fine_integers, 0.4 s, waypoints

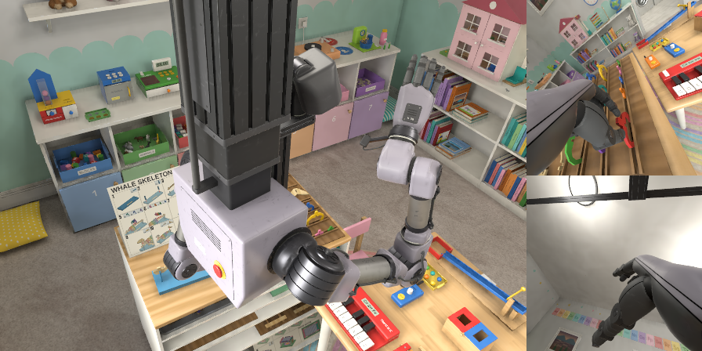R 461 -76 909, 87 49 4, -3 -3 100, 96, tips 15 -12 123, 26 105 124, 5 106 125, -16 106 122, -40 102 103. L 360 288 70, 4 0 -100, -99 -11 -4, 13, tips 15 -27 124, 22 -66 126, 5 -44 74, -11 -40 66, -27 -38 60. Base. Camera -400 -594 1388, 48 60 -64, 79 -61 2
46103,-7625,90901,9118,15416,16098,9600,1500,-1207,12305,2592,10546,12443,500,10636,12531,-1610,10621,12173,-3973,10204,10317,36018,28838,7030,-23226,20774,-543,1253,1522,-2717,12406,2212,-6574,12591,500,-4365,7424,-1132,-4026,6592,-2713,-3805,5968,0,0,0

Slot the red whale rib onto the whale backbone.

46105,-7627,90902,9121,15416,16098,9600,1499,-1201,12307,2592,10539,12445,500,10631,12533,-1610,10615,12175,-3972,10200,10320,36006,28839,7032,-23226,20775,-540,0,1524,-3585,12484,2170,-5486,12601,500,-4408,7416,-1127,-4067,6575,-2697,-3826,5969,-6,5,0
